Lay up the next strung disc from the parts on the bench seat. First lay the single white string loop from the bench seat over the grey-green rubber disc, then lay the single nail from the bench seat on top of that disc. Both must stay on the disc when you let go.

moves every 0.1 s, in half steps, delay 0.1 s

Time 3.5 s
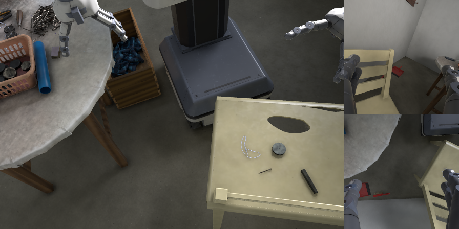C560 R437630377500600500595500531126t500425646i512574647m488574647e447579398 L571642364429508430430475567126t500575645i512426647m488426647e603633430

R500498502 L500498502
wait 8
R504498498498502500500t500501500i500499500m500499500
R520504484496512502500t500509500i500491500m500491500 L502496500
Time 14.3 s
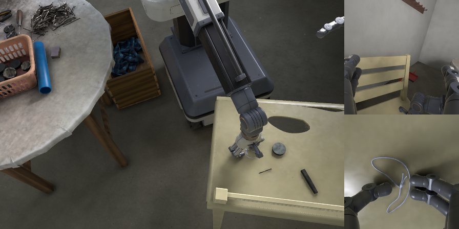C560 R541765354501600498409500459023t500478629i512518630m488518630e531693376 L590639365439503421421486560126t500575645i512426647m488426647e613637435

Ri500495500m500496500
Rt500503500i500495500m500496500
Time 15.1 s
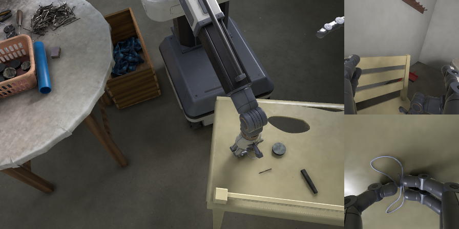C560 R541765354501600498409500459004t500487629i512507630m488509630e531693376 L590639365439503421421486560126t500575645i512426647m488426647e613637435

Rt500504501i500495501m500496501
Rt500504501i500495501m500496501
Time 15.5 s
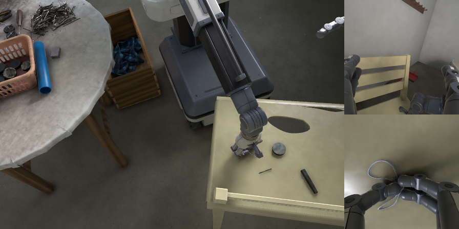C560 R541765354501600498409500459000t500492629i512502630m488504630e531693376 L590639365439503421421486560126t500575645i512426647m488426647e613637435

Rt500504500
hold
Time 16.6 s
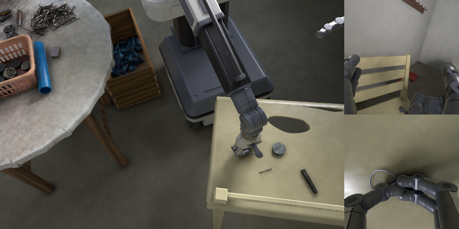C560 R541765354501600499409500459000t500494629i512501630m488501630e531692376 L590639365439503421421486560126t500575645i512426647m488426647e613637435

R500478500
R500474500498498498500
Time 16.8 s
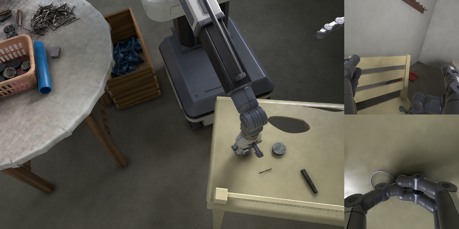C560 R541763354501600498409500459000t500494629i512501630m488501630e531691376 L590639365439503421421486560126t500575645i512426647m488426647e613637435

R502466502494496496500
R510454504488494494500
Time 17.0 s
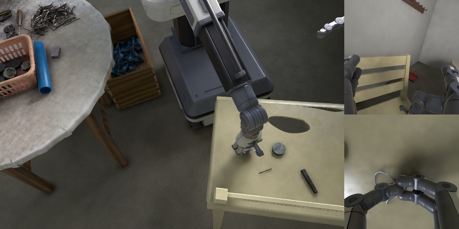C560 R541760354502600497409501458000t500494629i512501630m488501630e531688377 L590639365439503421421486560126t500575645i512426647m488426647e613637435

R522442506482492490500
R540438508478490488500
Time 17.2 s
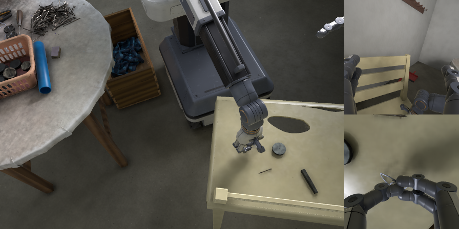C560 R542756354504600493410500457000t500494629i512501630m488501630e530686379 L590639365439503421421486560126t500575645i512426647m488426647e613637435

R562440513474488486500
R576450513474488486500
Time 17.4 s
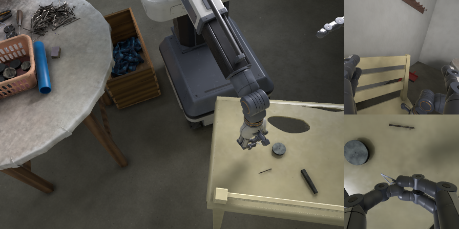C560 R549748355510598483412501452000t500494629i512501630m488501630e532679387 L590639365439503421421486560126t500575645i512426647m488426647e613637435

R582466515474488484500
R574484513478488486500
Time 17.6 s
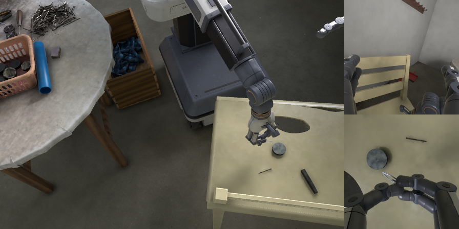C560 R557744356516595475414500448000t500494629i512500630m488501630e536677392 L590639365439503421421486560126t500575645i512426647m488426647e613637435

R562500511480490488500
R542506508486494492500
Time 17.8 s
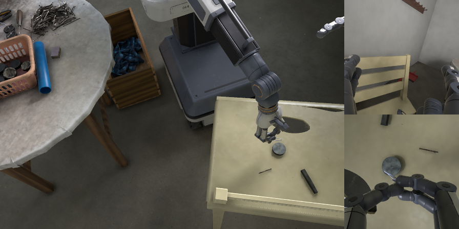C560 R564744357520593469416500445000t500494629i512500630m488501630e539678396 L590639365439503421421486560126t500575645i512426647m488426647e613637435

R520504504
hold
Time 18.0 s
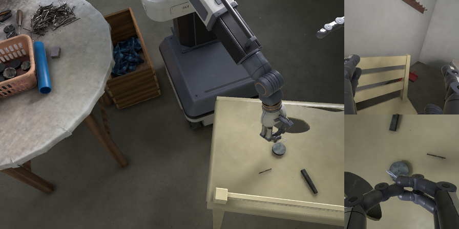C560 R567745357522592466417499444000t500494629i512500630m488501630e541679397 L590639365439503421421486560126t500575645i512426647m488426647e613637435

R500498500
hold
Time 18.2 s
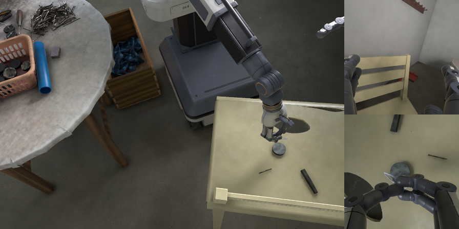C560 R567745357522591466417500444000t500494629i512500630m488501630e541679397 L590639365439503421421486560126t500575645i512426647m488426647e613637435

hold
hold
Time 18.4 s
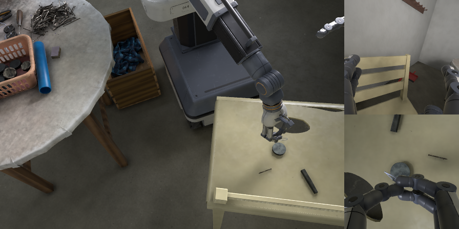C560 R567745357522591466417500444000t500494629i512500630m488501630e541679397 L590639365439503421421486560126t500575645i512426647m488426647e613637435

hold
hold
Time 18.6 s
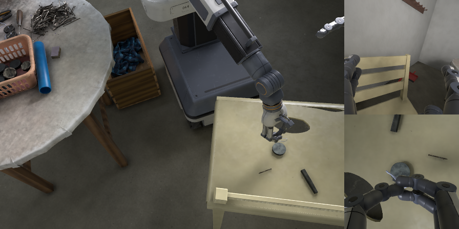C560 R567745357522591466417500444000t500494629i512500630m488501630e541679397 L590639365439503421421486560126t500575645i512426647m488426647e613637435

hold
hold
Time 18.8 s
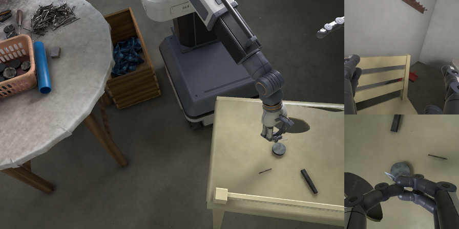C560 R567745357522591466417500444000t500494629i512500630m488501630e541679397 L590639365439503421421486560126t500575645i512426647m488426647e613637435

hold
hold
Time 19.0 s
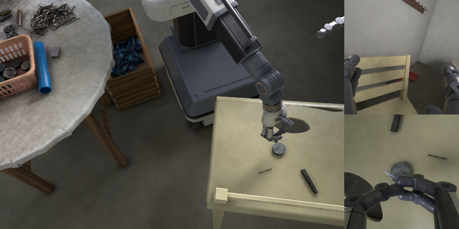C560 R567745357522591466417500444000t500494629i512500630m488501630e541679397 L590639365439503421421486560126t500575645i512426647m488426647e613637435

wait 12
R506506486
R512516474
R512532472
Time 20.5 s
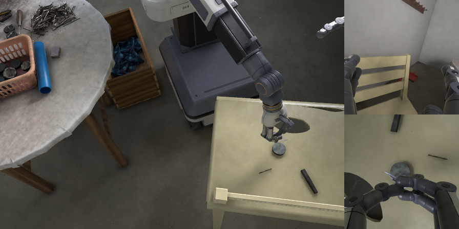C560 R568746355522591466417500444000t500494629i512500630m488501630e542681395 L590639365439503421421486560126t500575645i512426647m488426647e613637435

R508544480
R504548490
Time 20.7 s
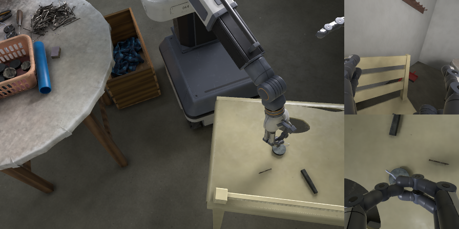C560 R569750352522592466417500444000t500494629i512500630m488501630e543685392 L590639365439503421421486560126t500575645i512426647m488426647e613637435

R502542496
R500534500
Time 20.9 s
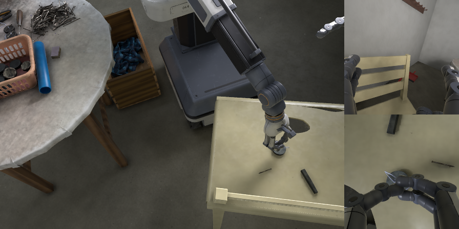C560 R569755351522592466417500444000t500494629i512500630m488501630e544689391 L590639365439503421421486560126t500575645i512426647m488426647e613637435

R500526500
R500512500
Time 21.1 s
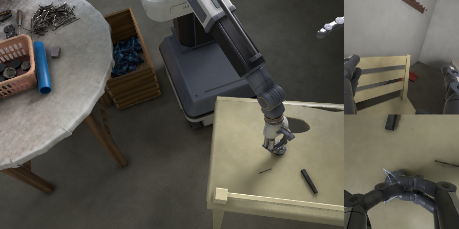C560 R569759351522592466417500444000t500494629i512500630m488501630e544692391 L590639365439503421421486560126t500575645i512426647m488426647e613637435

hold
R498498502
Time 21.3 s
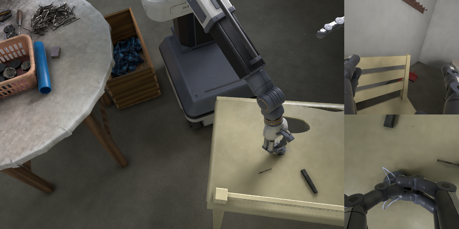C560 R569760351522591466417500444000t500494629i512500630m488501630e544692391 L590639365439503421421486560126t500575645i512426647m488426647e613637435

hold
hold
hold
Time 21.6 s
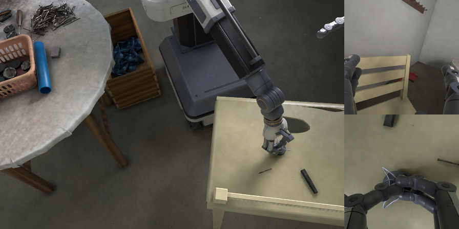C560 R569760351522591466417500444000t500494629i512500630m488501630e544692391 L590639365439503421421486560126t500575645i512426647m488426647e613637435

Rt500501499i500501499m500500499
Rt500494500i500508500m500508500
R500496500t500487501i500515501m500515501
Rt500485502i500515501m500515501
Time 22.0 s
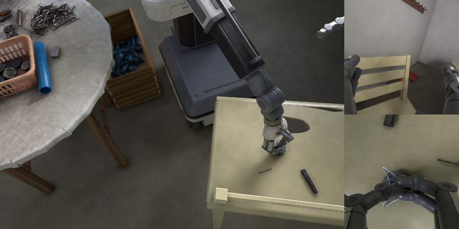C560 R569760351522591466417500444000t500492628i512504630m488505630e544692391 L590639365439503421421486560126t500575645i512426647m488426647e613637435

Ri500513501m500512501
Rt500495500i500508500
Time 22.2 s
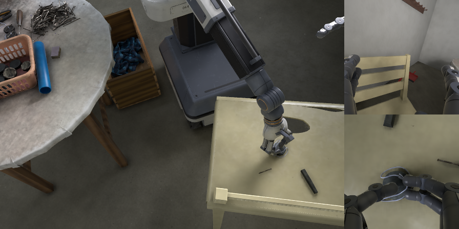C560 R569760351522591466417500444016t500482630i512514631m488515630e544692391 L590639365439503421421486560126t500575645i512426647m488426647e613637435

hold
hold
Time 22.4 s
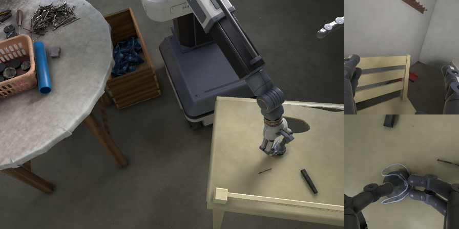C560 R569760351522591466417500444023t500479630i512519631m488519631e544692391 L590639365439503421421486560126t500575645i512426647m488426647e613637435

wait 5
R500496500
hold
hold
R498496502
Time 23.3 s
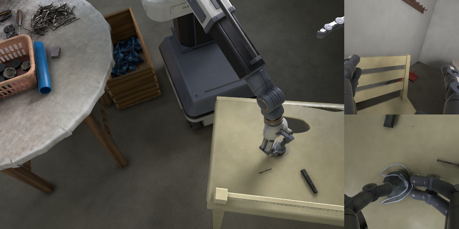C560 R569759351522592466417500444024t500479630i512520631m488520631e544692391 L590639365439503421421486560126t500575645i512426647m488426647e613637435

hold
R500490502
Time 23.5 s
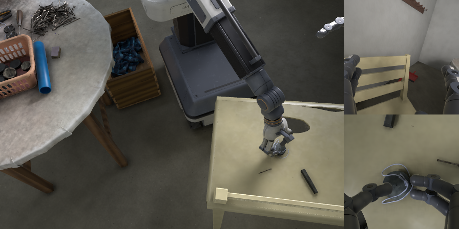C560 R569759351522591466417500444024t500479630i512520631m488520631e544692391 L590639365439503421421486560126t500575645i512426647m488426647e613637435

R500484500
R498474496500496500500
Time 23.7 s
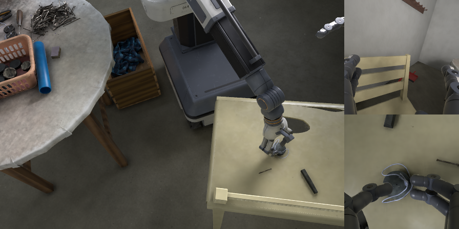C560 R569758351522592466417500444024t500479630i512520631m488520631e544691391 L590639365439503421421486560126t500575645i512426647m488426647e613637435

R492466490500492502500
R486464482500480508500
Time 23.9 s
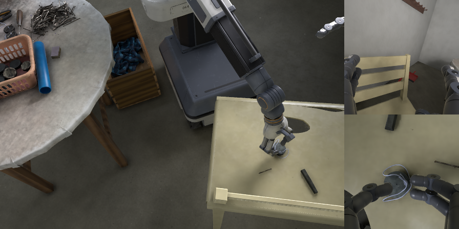C560 R569756351523592467418500443024t500479630i512520631m488520631e543690391 L590639365439503421421486560126t500575645i512426647m488426647e613637435

R480472476500464514500
R478480470502450518500
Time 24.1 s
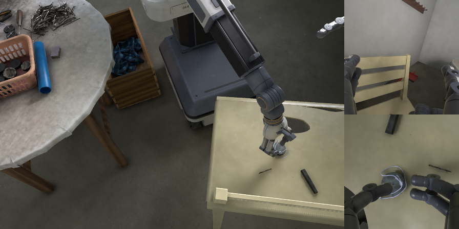C560 R567752348522593469425496433024t500479630i512520631m488520631e542685387 L590639365439503421421486560126t500575645i512426647m488426647e613637435

R474484468502440520500
R472486464502436522500
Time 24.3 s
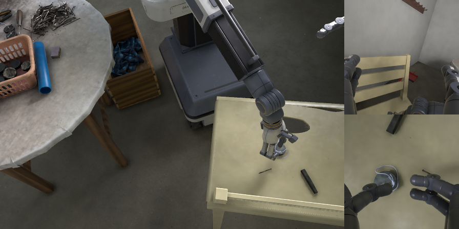C560 R564751345521594475441492420024t500479630i512520631m488520631e540684382 L590639365439503421421486560126t500575645i512426647m488426647e613637435

R472488462502434524500
R472492462502434524500
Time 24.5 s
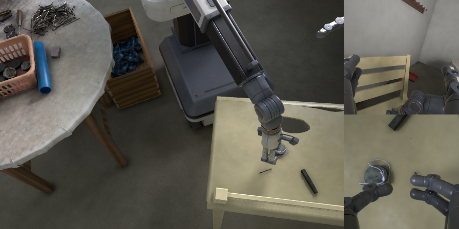C560 R561750342518596480462488408024t500479630i512520631m488520631e540682375 L590639365439503421421486560126t500575645i512426647m488426647e613637435

R470496462502434524500
R472498464502438522500
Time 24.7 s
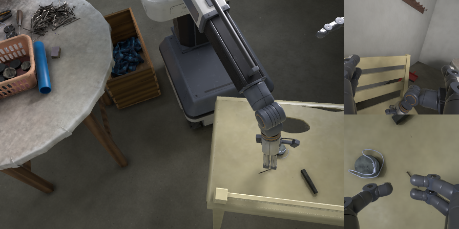C560 R558750338515598485485487402024t500479630i512520631m488520631e539681369 L590639365439503421421486560126t500575645i512426647m488426647e613637435

R474500466502442522500
R478502472502448518500
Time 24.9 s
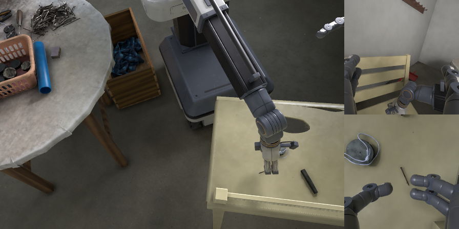C560 R555750334510599488506487401024t500479630i512520631m488520631e540681364 L590639365439503421421486560126t500575645i512426647m488426647e613637435

R482506478502456516500
R490506486502470510500
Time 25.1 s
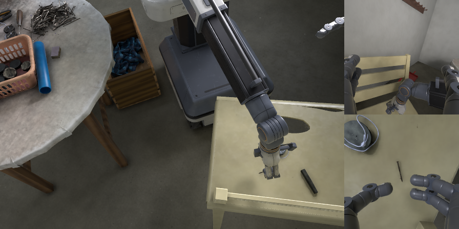C560 R553751332506599490523489403024t500479630i512520631m488520631e540682360 L590639365439503421421486560126t500575645i512426647m488426647e613637435

R496502494500486506500
hold
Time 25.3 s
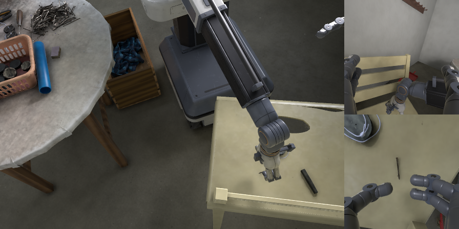C560 R553751331505599491529490405024t500479630i512520631m488520631e540682359 L590639365439503421421486560126t500575645i512426647m488426647e613637435

R500498502
hold
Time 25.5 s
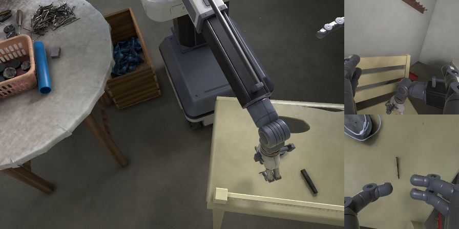C560 R553752331504599491529490405024t500479630i512520631m488520631e541682359 L590639365439503421421486560126t500575645i512426647m488426647e613637435

R500500502t500504500i500497500m500497500
R504512502t500505499i500497499m500497499
R508526504t500503500i500497500m500498500
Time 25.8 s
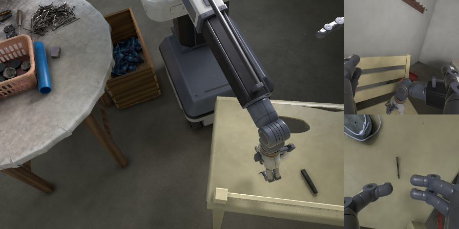C560 R553752331504599491529490405021t500480630i512519631m488518631e541683359 L590639365439503421421486560126t500575645i512426647m488426647e613637435

R510538504t500504499i500497499m500497499
R510542504t500498500i500500501m500499500
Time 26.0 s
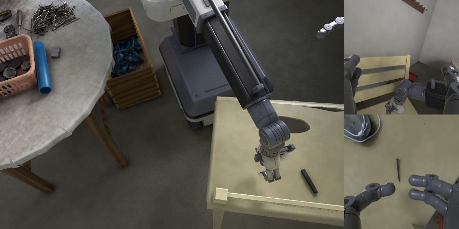C560 R554755331504599491529490405018t500483629i512517630m488517630e542687359 L590639365439503421421486560126t500575645i512426647m488426647e613637435

R508540504t500502499i500497499m500497499
R506534502t500499501i500500501m500501501
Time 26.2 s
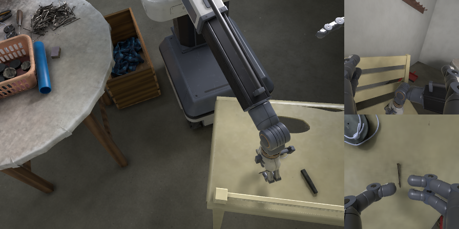C560 R555760332504599491529490405017t500483629i512517630m488516630e543691359 L590639365439503421421486560126t500575645i512426647m488426647e613637435

R502526504m500501500
R500516502498500498500
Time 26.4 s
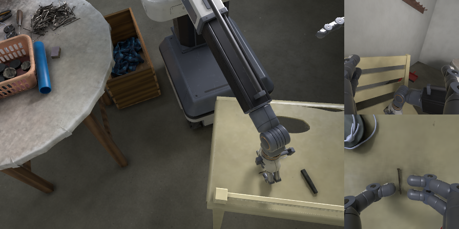C560 R555764332504599491529490405016t500483629i512516630m488516630e543694359 L590639365439503421421486560126t500575645i512426647m488426647e613637435

R500506502i500501500
Rt500498501
